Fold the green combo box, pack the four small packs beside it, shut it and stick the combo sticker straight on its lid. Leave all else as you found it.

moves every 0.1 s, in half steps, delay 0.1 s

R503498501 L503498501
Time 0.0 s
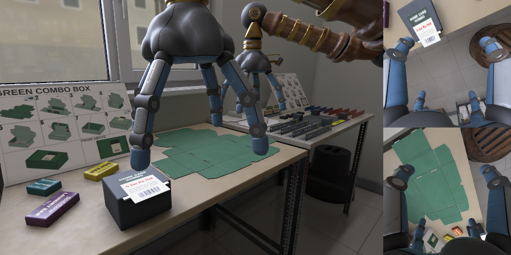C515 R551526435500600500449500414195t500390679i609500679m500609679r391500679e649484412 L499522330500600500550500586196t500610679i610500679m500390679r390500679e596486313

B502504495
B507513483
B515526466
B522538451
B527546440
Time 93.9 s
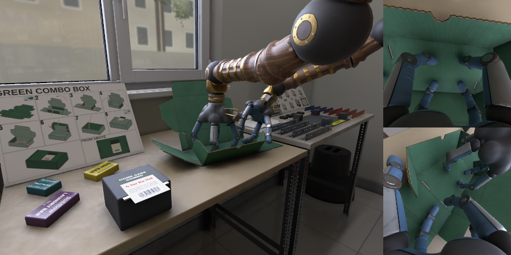C515 R552562461437564456441498581195t500367668i501500673m500611678r461494680e675466447 L522570438498600499483499402077t500551678i547504676m501455677r448501678e556483341

R513496505505486502500t500492494m505500501r500507499 L522526501503482497500t500494499i497496500m499503500
R511498506503488501500m501493504 L520526502503482497500t500497500i501497501m501499501r503500500
R505498502503492501500t500495497m497489505 Lt500501502i505498503m502494503r497500502
Rm494485505 L508524494t500504502i507498503m502491503r494499502
Rt500501500m492490503r499500500 Li508498504m501490504r493499503
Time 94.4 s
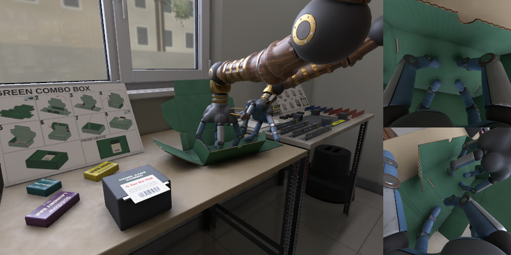C515 R555562463440563451434495575195t500358661i501500673m501607680r461500679e674464449 L525571440499600499495498400064t500545676i540502675m499461675r458501676e557483343

R499498498500500500500t500502501m494496500 L497500499500500500500
Rt500499500m498503497 Li508499503
Rt500500501m504507496 Lt500502501
R501498497t500499499m510511495
Rt500501500m510513495 L501504493
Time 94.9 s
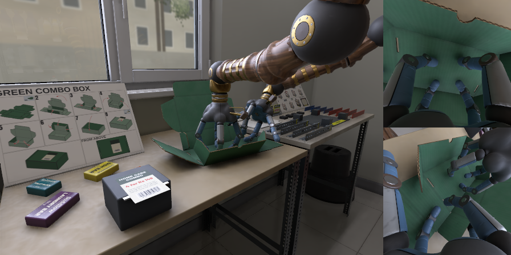C515 R555562463440563451434496575195t500358662i501500673m495605679r460500679e674465449 L525570441499600499495499400073t500549678i545501677m500456677r453500678e557483343

Rm510507498 L501508493t500503501i508499502m500491502r494500501
R498496496504498498500t500499499m508498501 L504522489502498499500i509500502m501490502r494501501
R498496494t500501501m505495503 L504530485i510500503m501489503r493501502
R496498495504498500500m501495503 L504532485501498497500i511500503m501489503
Rt500500501m497495503 L505532487t500504502i512500504m501489503r493502502
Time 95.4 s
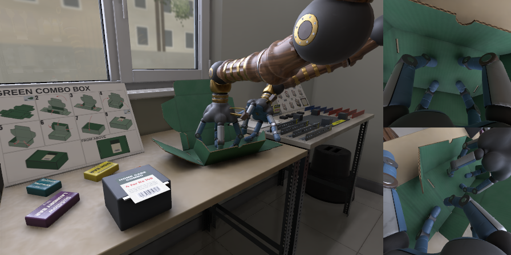C515 R556561462440564451434496575195t500359662i501500673m504610678r460500679e674464449 L525570440499600500496500400076t500549677i546499677m499453677r451499678e557483342

R496500495m493493503 Lt500505502i513501504m501488503
Rt500498498m492492503 Lt500506502i514501503m501487503r492503502
R499500492502500499500t500500499m494494502 Lt500506503i515501504
R501500482502506499500t500499499m499498500 Lt500506503i515501504m502487504r492503503
R501500471502514499500m506503498 Lt500506503i515500504r491503503
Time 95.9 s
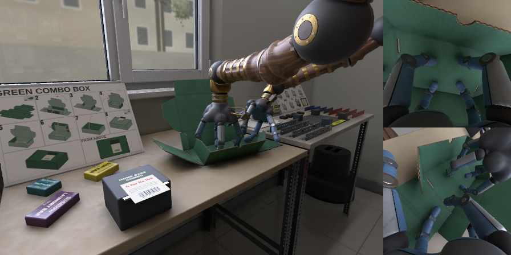C515 R555562462440564453435495576195t500358661i501500673m493603681r460500679e675464449 L525570440500600500496500400081t500550678i549500678m499450678r450499678e557483342

R500498470500518500500t500501501m510507496 Lt500507503
R498498470500518500500t500499500m510509496 Lt500507502i514500503
R492498475503516501500m510508496 Li513500503m502489503
R487498480503516501500t500499500m508504499 Lr493502502
R481498482501516502500t500501501m506497502e512504488 Lt500507502i510499503m502491502
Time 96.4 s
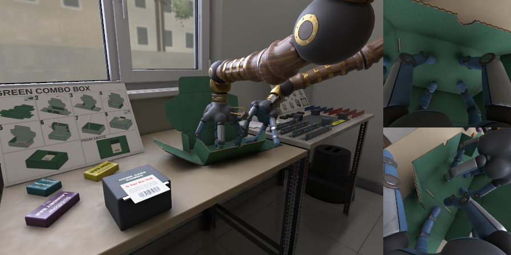C515 R554562455433564463449495586195t500357660i501500673m502613676r460500679e684468441 L525570440500600501496501400085t500551679i554501679m500446679r447501679e557483342

R480496485503512501500t500502501m503495503e507502495 Lt500507502r494501502
Rt500503502m499492504 Li508498503m502494502
Rt500501500m497490504 Lt500508502i507498503
Rt500498499m497487505 Li506498503m502496502r495500502
R495500493502496499500t500499500m498485505 Li504497503m503498502
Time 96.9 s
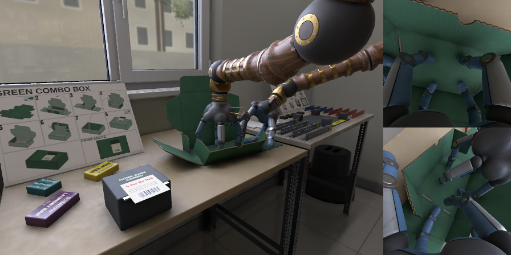C515 R552561454429564469457495590195t500359662i501500673m499611678r460500679e686469438 L526570441500600501496501400089t500552679i556501679m500443680r447502679e557483342

Rt500499499m500485504 Lm503499501r496499502
Rt500501501m503487504 Li502497502m502500500
Rm506491502 Lt500506501r497498501
Rm509497501 Lt500505501i501497501m502502500
Rm510503499 Li500497501m502503500
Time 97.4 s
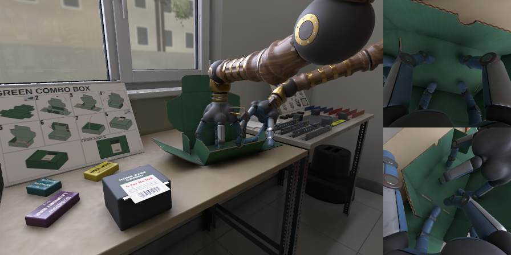C515 R552561454429564470457495590195t500358662i501500673m498602681r460500679e686469438 L526570441501600501496501400091t500553679i556501680m500443680r446501679e557483342

Rm510505499 Li499497501m502504500r498497501
Rt500522514m508505498 Li498497501
Rt500516510m506505498 Lt500504501m502506499r499497501
Rt500514508m503502500 Li497497501
Rt500513505m500498501 Lt500503501i496497501m502507499r500496501
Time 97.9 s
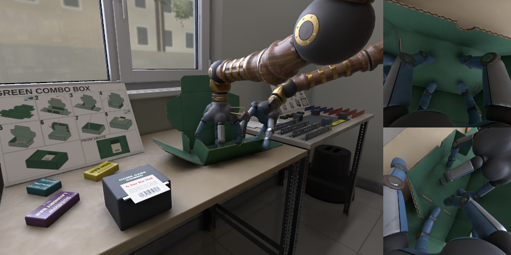C515 R552562453430564469457496590195t500375672i501500673m502612678r460500679e686469438 L526570440501600501496501400089t500553679i556500679m501445679r446501679e557483342

Rt500516505m498493503 Li495497501m501505499r501497502
Rt500516505m498487504
Rt500517503m499485505 Lt500503501i494498501m499501500r502497502
Rt500517502m502485504 Li493498501m498498500r503497502
Rm504488503 Lt500502501
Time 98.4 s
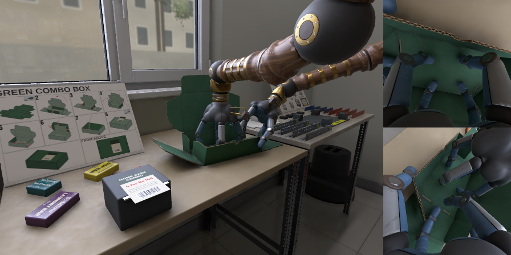C515 R552561453429564469456495590187t500399679i501500673m497605680r460500679e686469438 L526570440500600500496500400083t500553679i555499679m501451678r445500679e557483342

Li492498501r504498502
Lt500501500i492499500r505498501
Li491499500
Lt500500501i490499500r506498501
L498530486t500495500i492500500m500503500r507499500
L497512488t500489500i488500500m500509501r511500500
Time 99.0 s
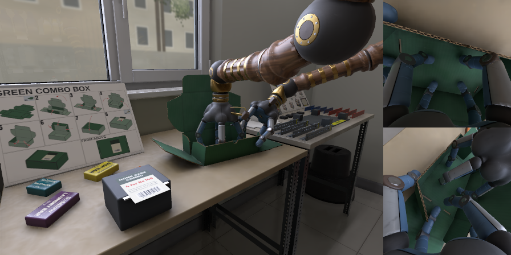C515 R552561453429564469457495590175t500406679i501500673m498601681r460500679e686469438 L526570440500600500496500400085t500553680i555499679m500449678r445500679e557483342

L497488488t500486499i486501499m500511500r514501499
L496460491t500493499i486501499m500510500r514501499
Rt500493499m499510497 L495434493t500495500i494501500r506500500
Rm498514495 L493424490t500499500i498501500m500501500r502500500
Rt500493499m497515494 L490424487500504500500t500488496i486500494m500514494r514500494
